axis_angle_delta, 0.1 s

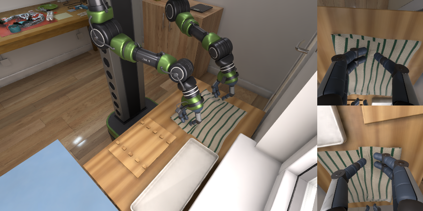R 509 -139 46, 0 0 -100, -100 1 0, 16, tips 0 -17 145, 12 16 146, -12 16 146. L 529 104 46, 0 0 -100, 100 -1 0, 16, tips 0 18 145, 12 -16 146, -12 -16 146. Base. Camera 733 -570 626, -47 51 -72, 72 69 2

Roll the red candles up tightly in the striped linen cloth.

right position: 0.1 0.0 -0.1; rotation: -0.86 0.24 -0.45 0.1; gripper: 1.7; thumb: 0.0 -0.1 0.0; index: 0.0 0.2 0.0; middle: 0.0 0.1 0.0
left position: 0.1 -0.1 0.0; gripper: 1.8; thumb: 0.0 0.1 0.0; index: 0.0 -0.1 0.0; middle: 0.0 -0.2 0.1
base: 0.0 0.0 0.0
